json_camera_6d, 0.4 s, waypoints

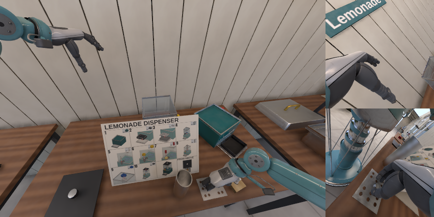R 224 343 479, 0 76 65, -99 10 -12, 32, tips 15 23 124, 21 70 125, 4 70 125. L -282 -202 436, 16 40 90, -32 89 -33, 96, tips 15 12 123, 21 -106 124, 4 -106 125. Base. Head 6 40. Camera 603, 0 -76 -65
{"right": {"position": [0.224, 0.343, 0.479], "rotation": [0.155, 0.639, -0.754, -0.988, 0.101, -0.118], "gripper": 0.032, "thumb": [0.015, 0.023, 0.124], "index": [0.021, 0.070, 0.125], "middle": [0.004, 0.070, 0.125]}, "left": {"position": [-0.282, -0.202, 0.436], "rotation": [0.933, 0.233, -0.273, -0.319, 0.887, -0.333], "gripper": 0.096, "thumb": [0.015, 0.012, 0.123], "index": [0.021, -0.106, 0.124], "middle": [0.004, -0.106, 0.125]}, "base": [0.000, 0.000, 0.000], "head": [0.112, 0.704]}

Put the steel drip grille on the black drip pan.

{"right": {"position": [0.224, 0.353, 0.487], "rotation": [0.155, 0.640, -0.753, -0.988, 0.101, -0.117], "gripper": 0.032, "thumb": [0.015, 0.023, 0.124], "index": [0.021, 0.070, 0.125], "middle": [0.004, 0.070, 0.125]}, "left": {"position": [-0.282, -0.202, 0.435], "rotation": [0.933, 0.234, -0.273, -0.320, 0.887, -0.333], "gripper": 0.096, "thumb": [0.015, 0.012, 0.123], "index": [0.021, -0.106, 0.124], "middle": [0.004, -0.106, 0.125]}, "base": [0.000, 0.000, 0.000], "head": [0.112, 0.704]}
